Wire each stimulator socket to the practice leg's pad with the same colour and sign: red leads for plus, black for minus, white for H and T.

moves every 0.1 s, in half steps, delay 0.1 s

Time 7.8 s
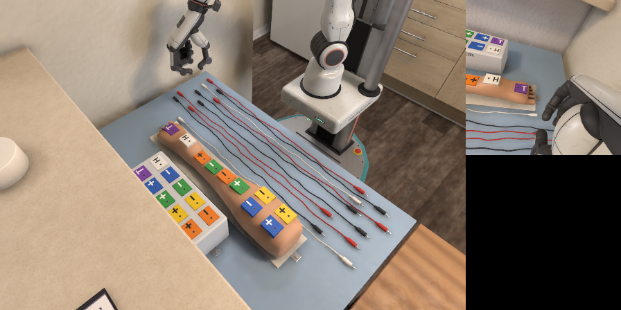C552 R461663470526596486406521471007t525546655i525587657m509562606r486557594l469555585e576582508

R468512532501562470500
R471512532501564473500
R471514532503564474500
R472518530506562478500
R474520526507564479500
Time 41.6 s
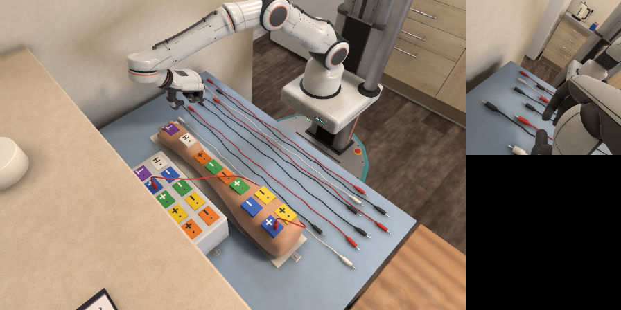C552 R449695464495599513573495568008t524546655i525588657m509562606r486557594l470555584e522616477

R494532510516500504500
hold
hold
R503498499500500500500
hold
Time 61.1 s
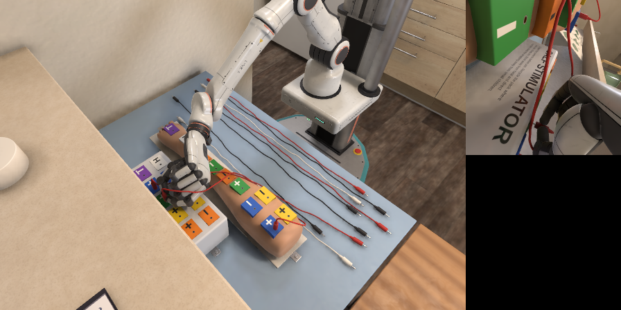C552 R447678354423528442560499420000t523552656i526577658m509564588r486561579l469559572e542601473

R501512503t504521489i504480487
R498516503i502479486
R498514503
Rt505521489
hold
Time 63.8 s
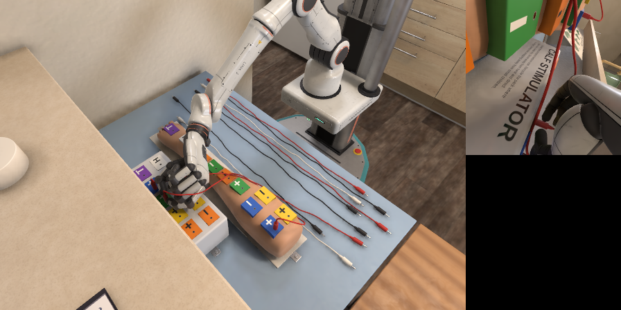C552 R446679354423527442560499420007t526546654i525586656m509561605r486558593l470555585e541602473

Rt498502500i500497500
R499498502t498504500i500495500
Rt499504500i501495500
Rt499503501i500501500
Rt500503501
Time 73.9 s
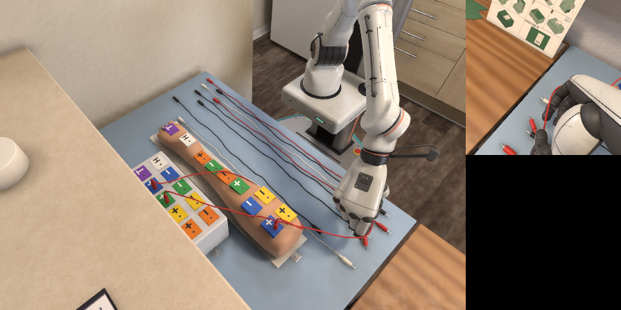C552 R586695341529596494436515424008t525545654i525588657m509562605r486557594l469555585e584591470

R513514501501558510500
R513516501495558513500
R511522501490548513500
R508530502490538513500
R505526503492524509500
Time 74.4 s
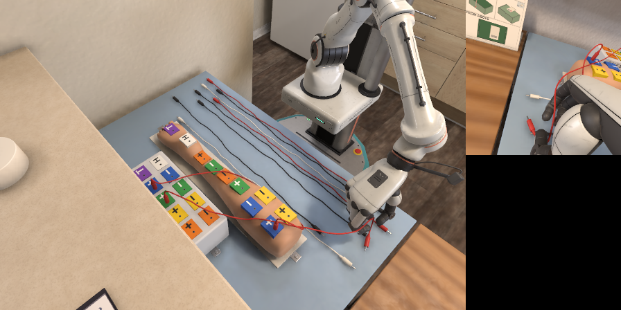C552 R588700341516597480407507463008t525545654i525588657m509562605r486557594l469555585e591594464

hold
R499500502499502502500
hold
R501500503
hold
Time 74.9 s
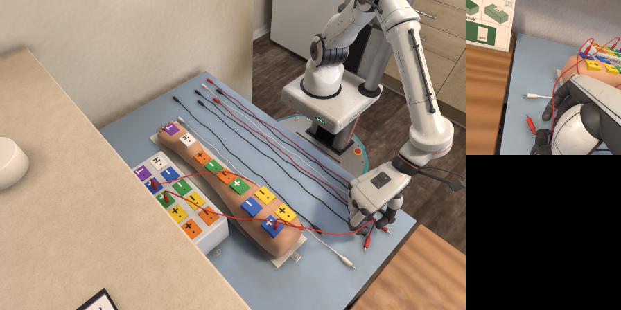C552 R588702340511597476405503470008t525545654i525588657m509562605r486557594l469555585e594596462

R504482497502504501500
R510454490501514503500
R519454483501532503500
R522478481503552504500
R523506483503564504500
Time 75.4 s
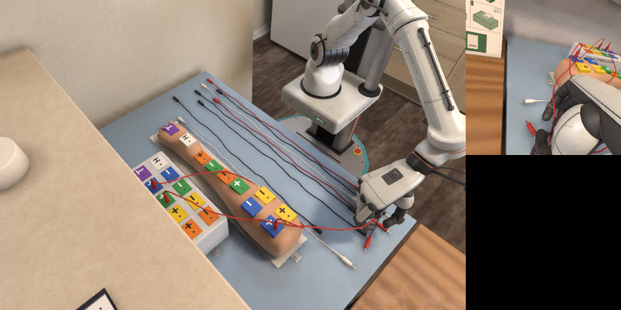C552 R591695338505597476401502487008t525545654i525588657m509562605r486557594l469555585e596598459

R519520487500568504500
R513530493498560503500
R509538496497548501500
R505530498498530499500
R502514501500512500500
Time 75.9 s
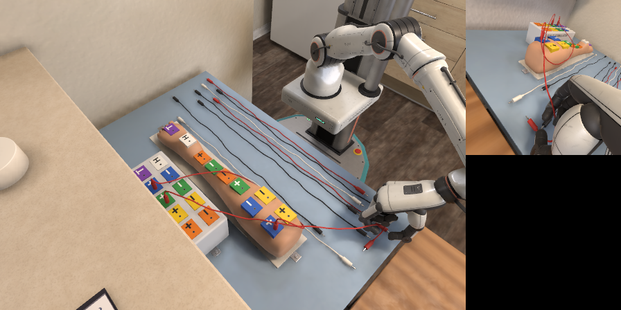C552 R594702335490597477408500539008t525545654i525588657m509562605r486557594l469555585e604618440

hold
hold
R499498502498502499500
R498498495497514496500
R499498490497526496500
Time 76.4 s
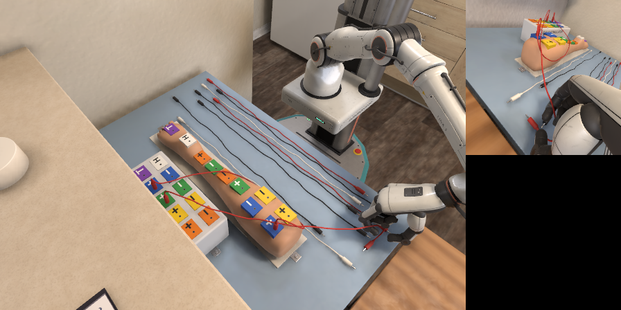C552 R594703335489597477410500543008t525545654i525588657m509562605r486557594l469555585e605621438

R500498488496530495500
R501498489496530495500
R500498491496528495500
R499500493497524496500
R498500495496520495500
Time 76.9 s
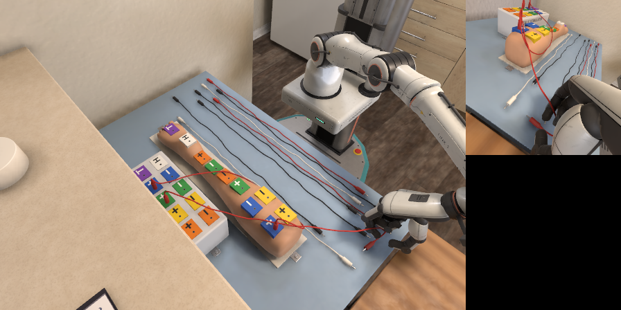C552 R594702331487596477424505565008t525545654i525588657m509562605r486557594l469555585e605637429

R501502498497512496500
hold
hold
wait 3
R498498503
R498496503
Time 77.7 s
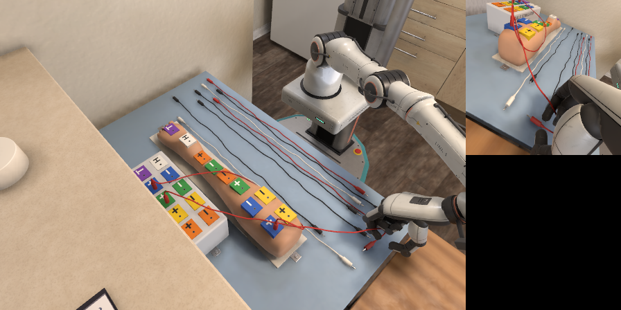C552 R594702330487596477429507570008t525545654i525588657m509562605r486557594l469555585e605649425

hold
hold
hold
R483514509498504499500
R469530515496510495500
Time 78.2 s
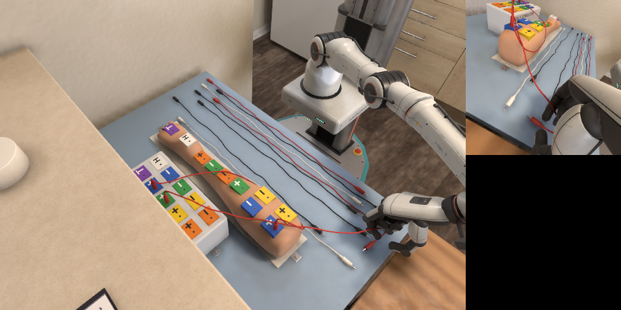C552 R594702330487596477429507570008t525545654i525588657m509562605r486557594l469555585e605650425

R466534515496510495500
R482530511
R493528508
R499526506
R500518504
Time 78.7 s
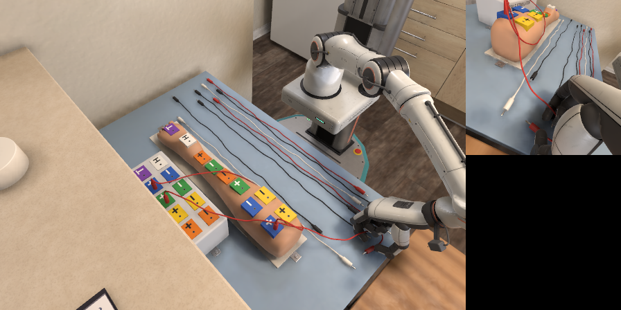C552 R588712332488596476433510574008t525545654i525588657m509562605r486557594l469555585e601639428

R499508502
R501502503
hold
Ri500496500
hold
Ri500496500
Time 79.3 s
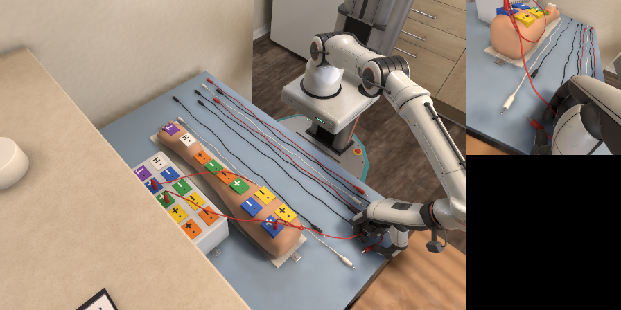C552 R588713332488596475433510574008t525545654i525587656m509562605r486557594l469555585e601639428

Ri500496500
Ri500496501
Ri500496500
Rt500499500i501496500
Ri501495500
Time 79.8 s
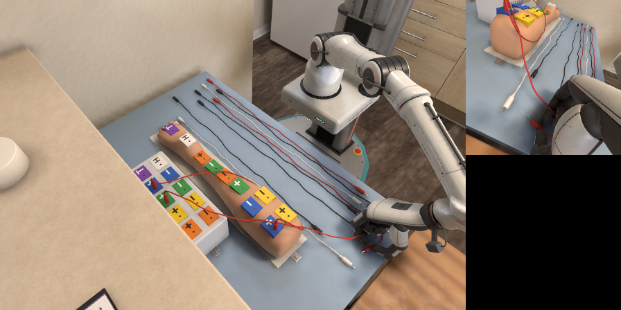C552 R588713332488596475433510574005t525545654i526581657m509562605r486557594l469555585e601639428

hold
Ri500496500
Ri500496500
Ri500496500
Ri500496500
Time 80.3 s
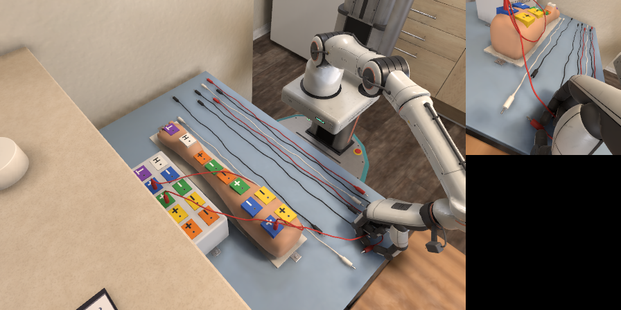C552 R588713332488596475433510574003t525544654i527575656m509562605r486557594l469555585e601639428

Rt500505500i500499500
Rt500508499i501497498m500500498r500500498l501501498
Rm500500496r500500496l501501497
Rm500500496l501501496
Ri500496498m500500496r500501497
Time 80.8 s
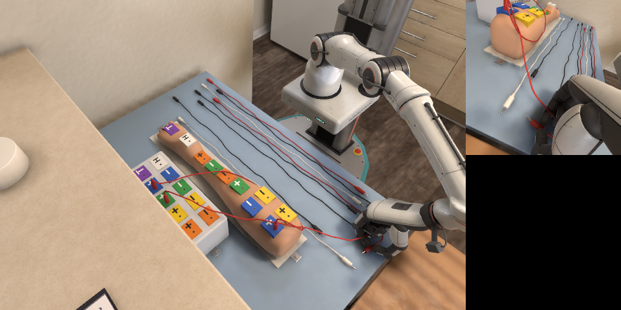C552 R588713332488596475433510574000t524547655i527574657m509562603r486557592l470556583e601639428

Rr500501498l500500498
Rm500500498r500501498
hold
Ri500497498
Rt500503499i500503499m500500502r500499502l500500502
Rt500500499i499510500m500499505r500500503
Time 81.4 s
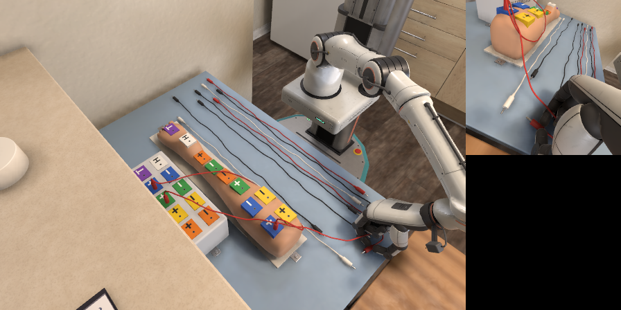C552 R588713332488596475433510574000t524547655i526574657m509562599r486558588l470556580e601639428

Rt500499500i499512500m500499505r500500503l500500502
Rt500498501i498511501m500500503r500500503l500500503
Rt500498501i498509501m500501502r500500503
Ri499507501r500499502
Ri499506501l501499501
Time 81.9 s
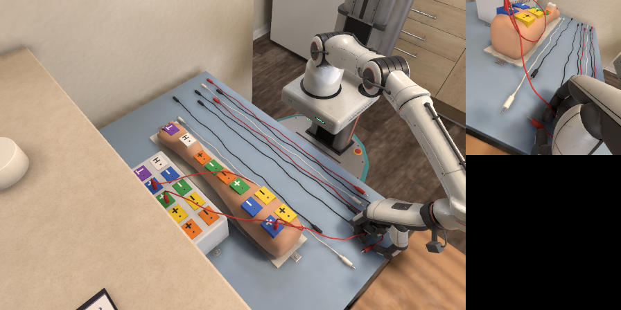C552 R588713332488596475433510574007t524546655i525586656m509562605r486558592l469556584e601639428

R501502503
R504502497t500501500i499503502
R505504496t500506500i500498502
Ri500497501
Ri500496501
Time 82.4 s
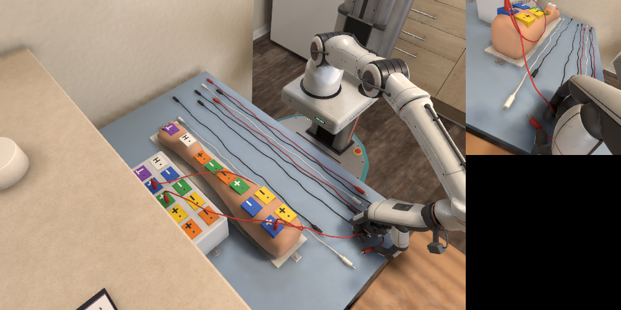C552 R589713332487596476433510574008t524547655i525591656m509562605r486557593l470555585e601641427

Rt500497500i500496501
Ri500496501
Ri501496501
Ri500496501
R502504501i500496501
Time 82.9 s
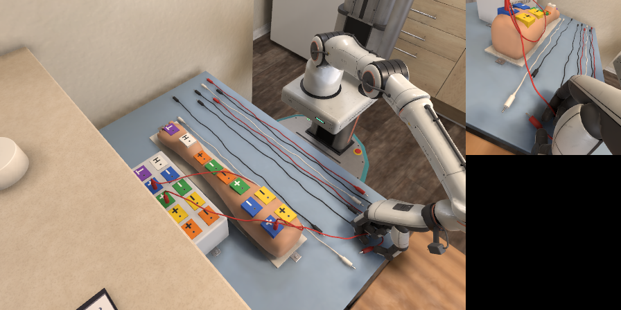C552 R589713332487596476433510574005t524547655i526584656m509562605r486557593l470555585e601642427

Ri500496501
Ri500496501
Ri500495501
Ri500495501
Ri501495500
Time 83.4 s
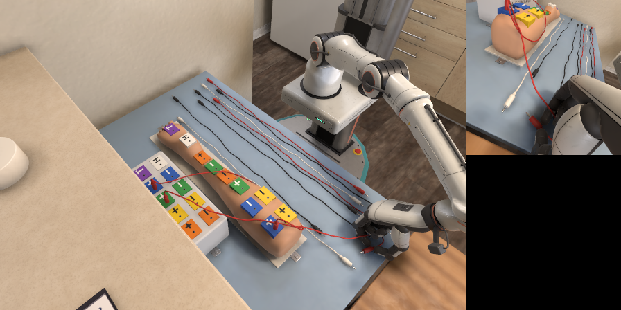C552 R589713332487596476433510574002t524547655i526578657m509562605r486557593l470555585e601642427

Ri501495500
Rt500503499i500499499
Rt500507498i500497499m500500498r500501498l500501498
Rt500508498m500500496r500501497l500501497
Rm500500496r500500496l500501497
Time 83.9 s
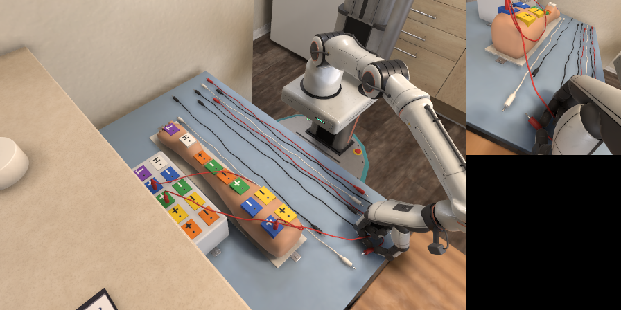C552 R589714331488596475433510574000t524547655i527573656m509562605r486557593l470555584e601642427

Rm500500496r499500497l500500497
Rt501506498i501496498r499501497
hold
hold
R499498502
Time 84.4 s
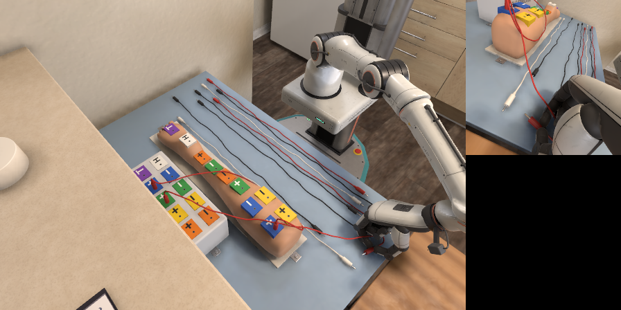C552 R589714331488596475433510574000t524549655i527573656m509562599r486558588l469556580e601642427

Rt501507498m500500498r500500499l501501499
Rt501507497i501495497m500500497r500500498l501501498
hold
Rt501508497i501494497m500500498r500501498l500500498
Rt501505497i500499498m500500501r500500501l501500501
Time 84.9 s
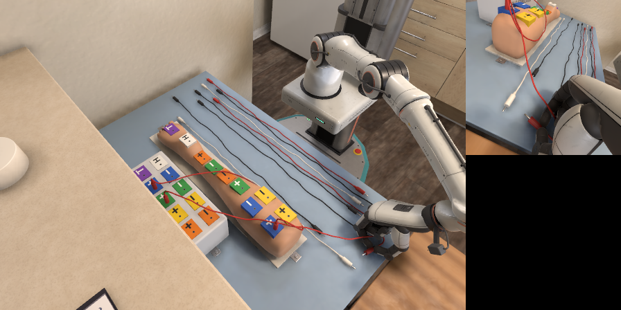C552 R589714331488596476433510574000t524549655i527573656m509562597r486558586l470557578e601642427

Rt501500499i499508500m499500503r500498504l500500502
Rt501497499i498513500r500497505
Rt500496501i498513501m500500503r500498505l500500502
Ri498511501m500500503r500500503l500500502
Rt500499500m500500503r500501502l500500502
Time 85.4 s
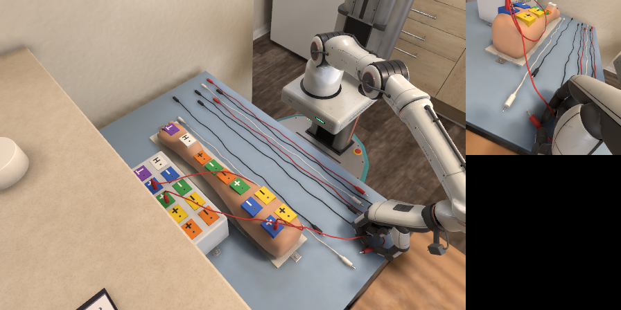C552 R589713331488596476433510574005t525547654i526584655m509562600r486556591l469557580e601642427

Ri499505501m500500503r500501502l500500502
R500498504m500500503l501500502
R500482504i499503502
R502464501i499502502m500500502l501499501
R508456498i500498500
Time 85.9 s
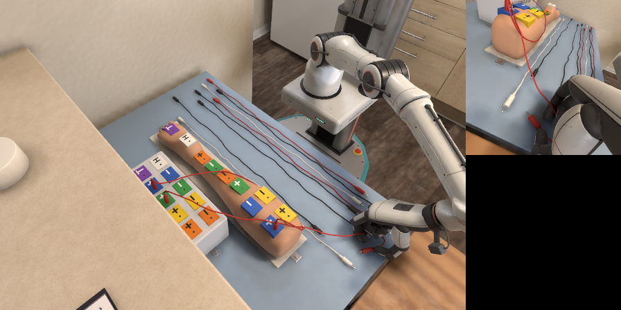C552 R589712332488596476433510574009t525546654i524591657m509562604r486557594l470557583e601641427

R515462497i501496499l500499501
R521464496
R517476498498502499500e512566484
R509490500e505544491
hold
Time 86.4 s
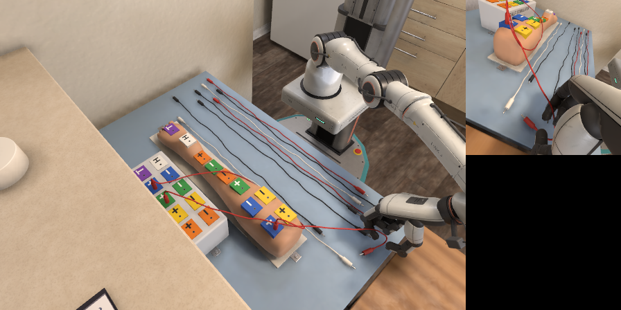C552 R593702330488596475434511574008t525546654i525588657m509562605r486557594l469556584e603651425

hold
hold
R488504500500494500500e495458509
R477514496498488499500
R473516494497486498500
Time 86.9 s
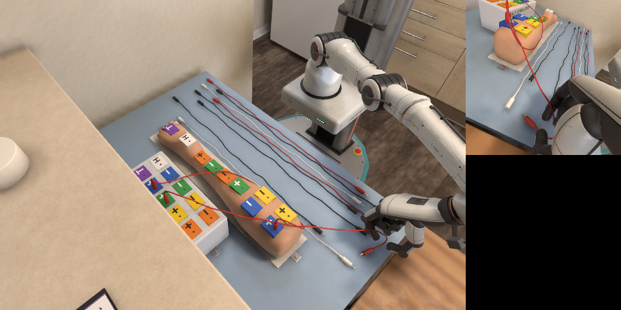C552 R592703329488596475433511573008t525546654i525588657m509562605r486557594l469556584e603649425

R475518495497486498500
R479520497497490498500
R486522501
R494524503498498499500
R498524503
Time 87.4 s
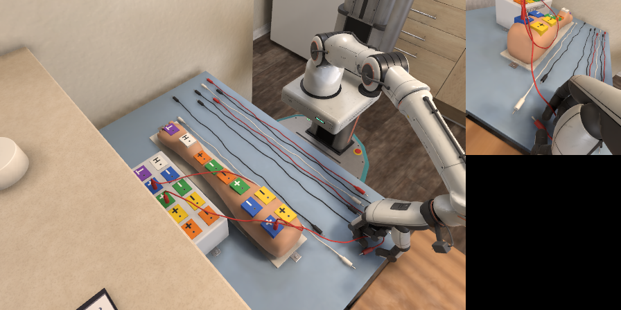C552 R587709328492596472426513566008t525546654i525588657m509562605r486557594l469556584e600636428

R500518504
R500510504
R501502503
hold
Rt500503501i500496501
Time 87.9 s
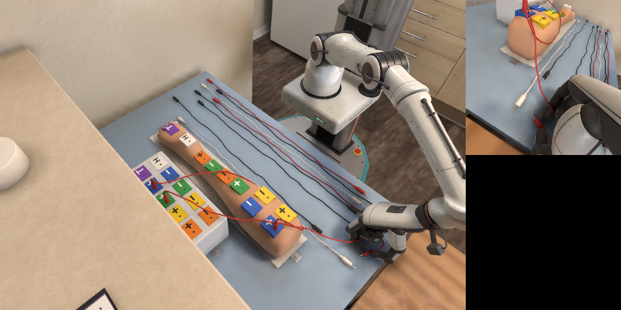C552 R586713328493596472426514566008t525546654i525587656m509562605r486557594l469556584e600636429

hold
Rt500498500i500496500
Ri500495500
Ri500495500
hold
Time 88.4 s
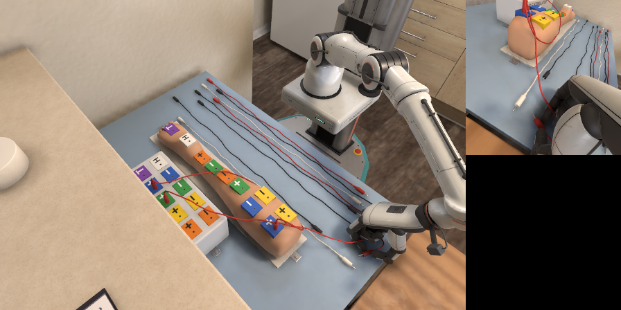C552 R586713328493596472426514566005t525546655i526583656m509562605r486557594l469556584e600636429

Ri501496500
Ri501496500
Ri501496500
Ri500496500
Rt500506499i500498499m500500499r500500499
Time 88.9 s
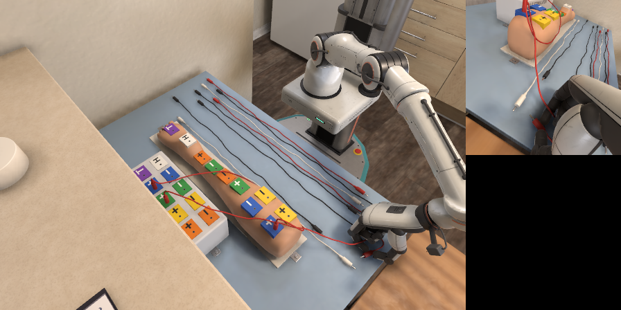C552 R586713328493596472426514566004t525544655i527576656m509562605r486557594l469556584e600636429

Rt500508499i500498499m500500497r500501497l501500498
Ri500498499m500500496r500500496l501501496
Rt500506498i500496498m500500495r500500496
Rm500500496r500501496l500501497
Ri501496498
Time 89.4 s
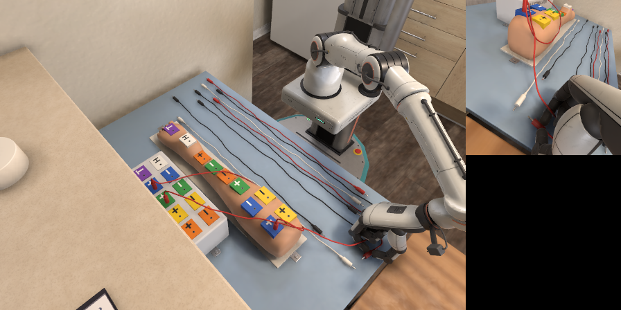C552 R587713328493596472426514566000t524548655i526576656m509562601r486557590l470557581e600636429

Rt501505499
hold
R496482507
R493446517499502497500r500500501l501499501
R481416526495508484500t501505498m500500501
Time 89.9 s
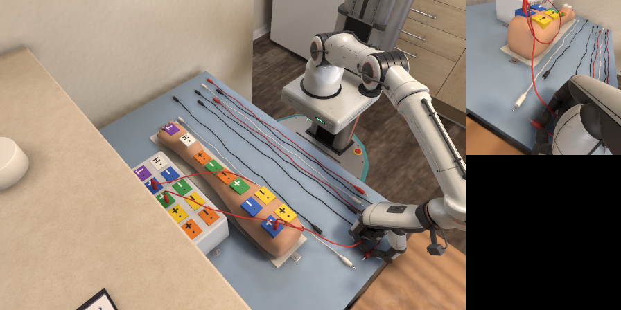C552 R586712328493596472426514566000t524549655i527575656m509562599r486558588l470557579e600635429

R463408532491522463500t501506498i501495498
R444414535487532449500m499500500r500500499
R436420535483536445500t501507497i501494497m500500499l500500499
R432424535483540445500t502508497i501493496
R429430536483542445500
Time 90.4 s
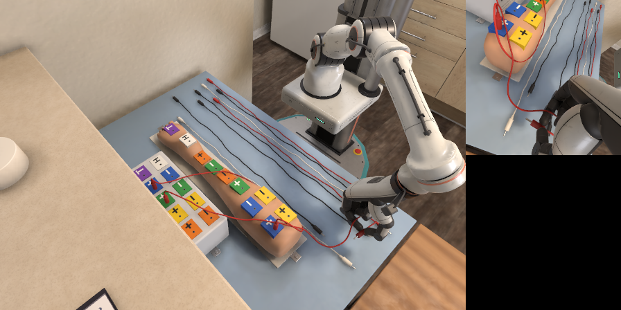C552 R577691335517591461451542576000t524549655i527575657m509562599r486558588l470556580e585614441

R427438537484542447500t501509497i501492496m500500498r499501499l500501499
R424442537483544449500t501510496i501491495
R424448537482546451500
R424452537484548452500t502511495i502489494m500500499r500501498l501500499
R424456537483548453500
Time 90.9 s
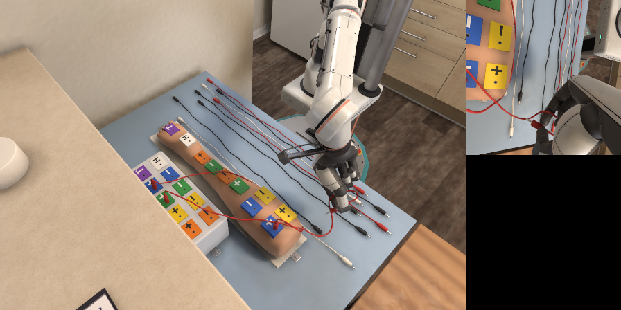C552 R559674342534569436510565576000t523550655i526575657m509562597r486558587l469557579e569600458

R425462536482548455500t502512495i502488494m500500498l501500498
R425466536483548456500t502513494r500500499
R425470536484550454500t503514494i503487493r500500499
R426474534483550456500
R425476536484550459500t502515493i502486491m500500499r500501499l500501499
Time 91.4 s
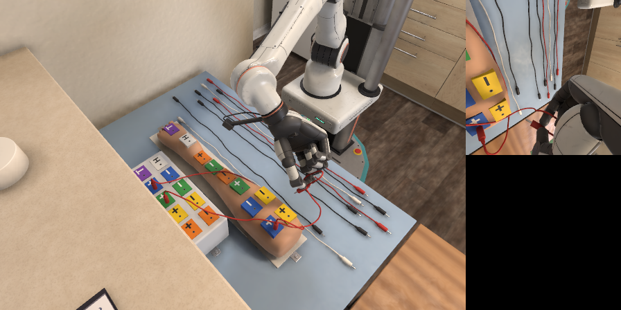C552 R538662350523545413567557547000t524550655i527575658m509562595r486559585l470557577e561592474

R425480536484550459500
R425486536482552458500t502516492i497486491m500501498r499501498
R423490535482552458500
R423496535484552459500t504518491i495487492l500500499
R427508532488548461500i501483489m500500499r500501499
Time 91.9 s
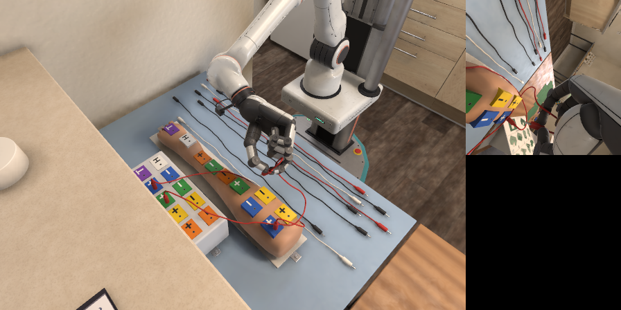C552 R515657358492528404596526500000t522550655i529574658m509563593r486560583l469558576e559589485

R436522528491538467500
R454524520494526478500t504520490i502481487m500500498r500501498l501500499
R481514510496514491500
hold
Rt505521489i504480486m500500499l500501499
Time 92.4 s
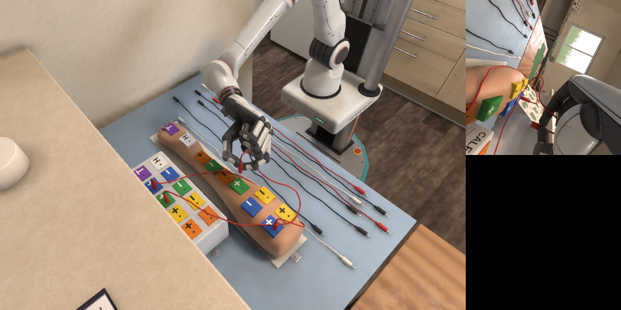C552 R499661365470526408595499469000t522551655i527575658m509563591r486561581l469558574e557589488

R502498501
R502514501497500496500
R505548498493500487500
R505570498491500483500t505522489i505479486m500501499r500501499l501500499
R503560499t505521490i505480487r500501498
